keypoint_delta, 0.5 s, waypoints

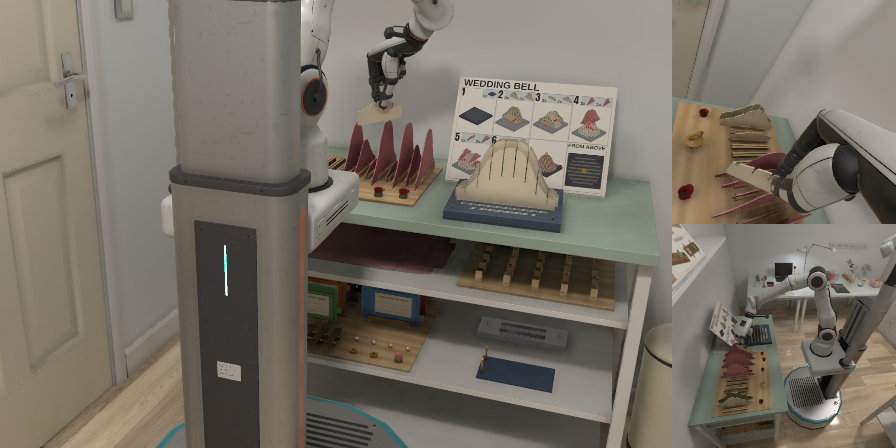R 125 384 1948, -6 99 8, -55 -10 83, 0, tips 21 57 176, 23 74 179, 9 64 89, -14 61 79, -31 60 72. Base. Camera 1372, 1 35 94, 100 -2 0

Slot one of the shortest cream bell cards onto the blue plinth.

R595495403504501499518501505t501511496i502489496m500500500r500500500l501499501 B500500500
